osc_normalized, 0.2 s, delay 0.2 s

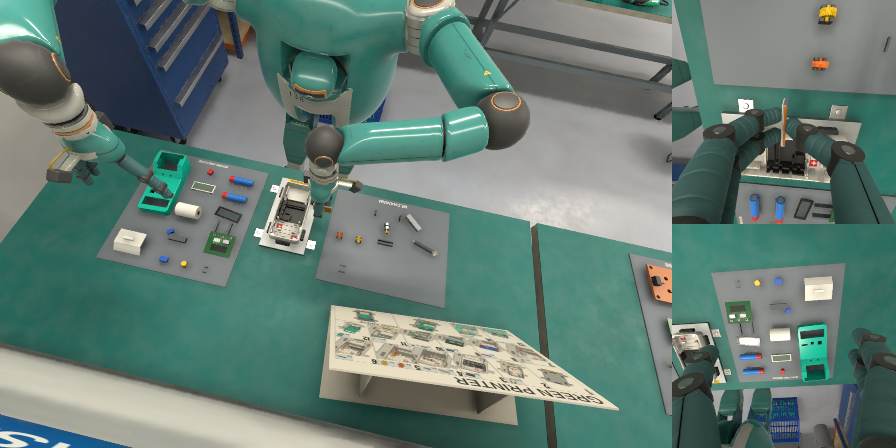R 553 -258 233, 0 0 -100, -1 -100 0, 126, tips 0 -75 146, 12 74 147, -12 74 147. L 416 89 73, -6 0 -100, 100 -1 -6, 0, tips 0 9 145, 12 -9 146, -12 -8 146. Base. Camera 815 156 761, -46 -3 -89, -21 98 8

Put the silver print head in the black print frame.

[0.000, 0.000, 0.000, 0.000, 0.000, 0.000, -1.00, 0.000, 0.000, 0.000, 0.000, 0.000, 0.000, 0.000, 0.000, 0.000, -0.024, -0.127, -0.040, 0.000, 0.000, 0.000, 1.00, 0.000, 0.000, 0.000, 0.000, 0.000, 0.000, 0.000, 0.000, 0.000, 0.000, 0.000, 0.000]
